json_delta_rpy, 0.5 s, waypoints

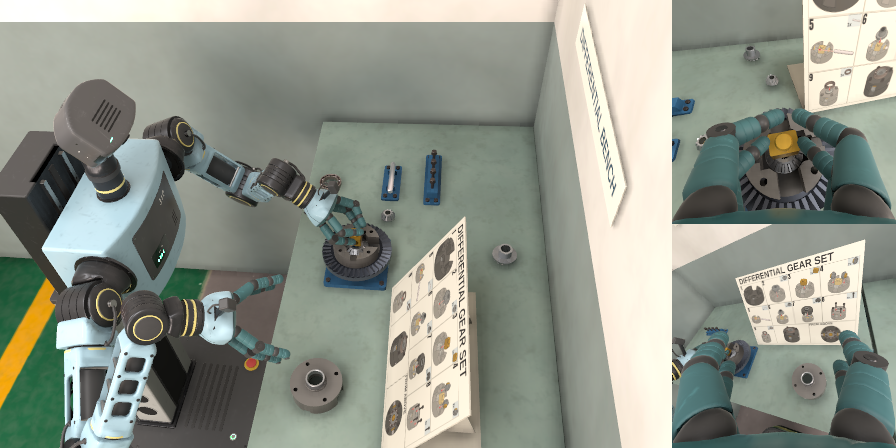R 434 -248 312, 80 37 -48, 22 -92 -33, 112, tips 19 -66 131, 19 66 131, -19 66 131, -19 -66 131. L 525 116 129, 81 -16 -57, -20 -98 -1, 7, tips 19 15 127, 19 -7 125, -19 -23 130, -19 23 130. Base. Camera 698 -809 1223, -16 64 -75, 99 14 -8

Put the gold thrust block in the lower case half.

{"right": {"position": {"x": -0.1, "y": 0.0, "z": 0.0}}, "left": {"position": {"x": 0.0, "y": -0.8, "z": -13.7}, "rotation": {"roll": 0.0, "pitch": -0.3, "yaw": 0.0}, "thumb": {"thumb_x": 0.0, "thumb_y": 0.1, "thumb_z": 0.0}, "index": {"index_x": 0.0, "index_y": -0.1, "index_z": 0.0}, "middle": {"middle_x": 0.0, "middle_y": 17.7, "middle_z": -6.0}, "ring": {"ring_x": 0.0, "ring_y": -17.0, "ring_z": -5.9}}, "base": {"forward": 0.1, "left": 0.0, "turn_left": 0.0}}
